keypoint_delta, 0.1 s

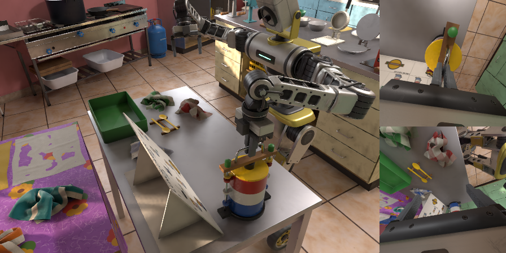R -26 449 1293, 9 91 -41, 98 0 22, 110. L 156 517 639, 0 100 1, 43 1 -90, 7. Base. Camera 757, -2 56 83, 100 4 0

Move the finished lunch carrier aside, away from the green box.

R501500501499499501499500501 L501493496499500505504500493 B500500500
